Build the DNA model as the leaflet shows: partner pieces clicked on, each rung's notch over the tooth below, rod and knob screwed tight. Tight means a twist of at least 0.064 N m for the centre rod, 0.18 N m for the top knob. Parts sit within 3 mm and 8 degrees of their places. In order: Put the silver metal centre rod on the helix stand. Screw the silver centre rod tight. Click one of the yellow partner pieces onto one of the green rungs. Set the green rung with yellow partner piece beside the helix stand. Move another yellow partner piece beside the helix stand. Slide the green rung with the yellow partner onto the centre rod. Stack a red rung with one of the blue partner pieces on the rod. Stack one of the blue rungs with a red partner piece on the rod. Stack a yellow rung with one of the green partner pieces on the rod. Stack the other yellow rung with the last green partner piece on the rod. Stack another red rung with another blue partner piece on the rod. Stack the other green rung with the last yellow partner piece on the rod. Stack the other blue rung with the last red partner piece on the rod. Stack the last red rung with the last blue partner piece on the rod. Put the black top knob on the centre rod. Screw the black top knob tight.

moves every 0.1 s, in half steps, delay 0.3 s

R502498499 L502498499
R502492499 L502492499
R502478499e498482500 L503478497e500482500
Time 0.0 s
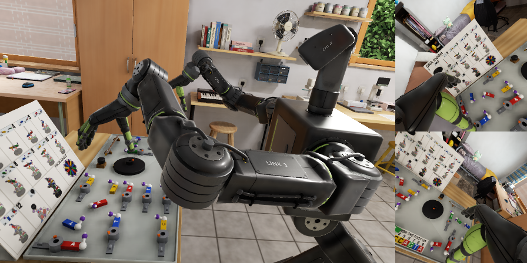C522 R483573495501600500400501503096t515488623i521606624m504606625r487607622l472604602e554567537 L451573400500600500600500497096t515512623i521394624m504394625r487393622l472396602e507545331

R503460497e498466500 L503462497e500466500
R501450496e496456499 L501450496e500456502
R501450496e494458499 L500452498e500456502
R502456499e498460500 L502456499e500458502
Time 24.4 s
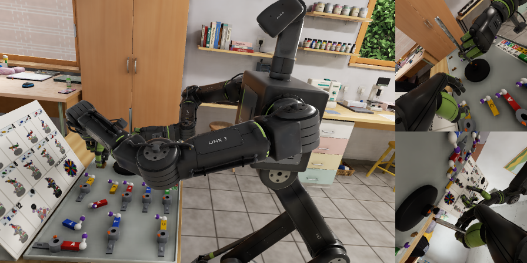C522 R449602473414521546453502412004t515538624i524558625m506557625r490543556l478541551e506570545 L431608440501600500506500400032t515477624i524430625m507430625r490460566l478461560e490566370

hold
hold
Rt502515495m500493497
R502500499494498499500t502512496i498491497m500494498
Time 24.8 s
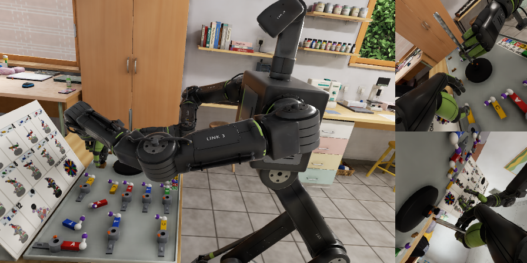C522 R449603473414521546453502412004t515538624i524558625m506557625r490543556l478541551e506571545 L429609442500600500504500400032t515477624i524430625m507430625r490460566l478461560e489565376

R503504497486498499500
R503506495482498500500m500494497
R501504496
R500504498
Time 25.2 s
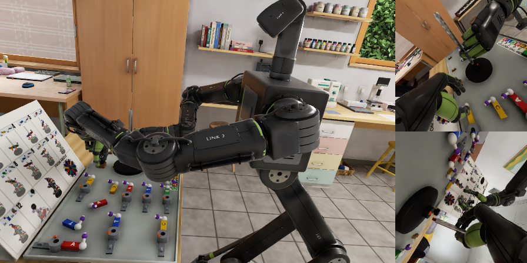C522 R449603473414523545454499411005t515537624i523558625m506557625r490543556l478541551e506571545 L429609442500600500504500400032t515477624i524430625m507430625r490460566l478461560e489565376

R502506499500500500500
R502510499
R502510499
R502498499t503514495m500494497
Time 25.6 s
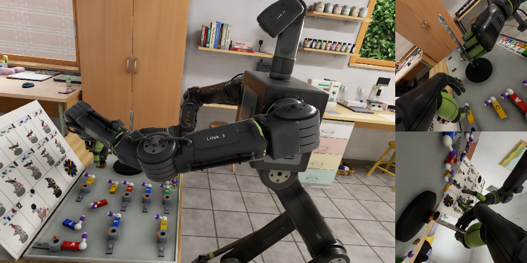C522 R449605472414526543454493411005t515537624i523558625m506556625r490543556l478541551e508572546 L429609442500600500504500400032t515477624i524430625m507430625r490460566l478461560e489565376

Rt504517494i499490497m500493497
Rt503517494i499490496
hold
hold
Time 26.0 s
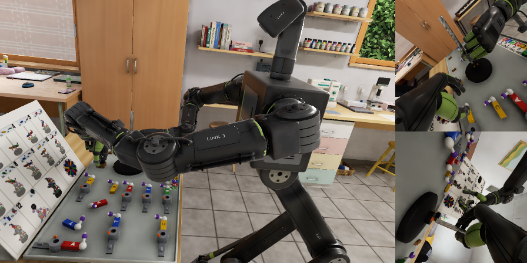C522 R449606472413526543454493411005t515537624i523558625m506556625r490543556l478541551e508573546 L429609442500600500504500400032t515477624i524430625m507430625r490460566l478461560e489565376

hold
R502496499
R502486499t503519493i498489496m499492496
R502476499
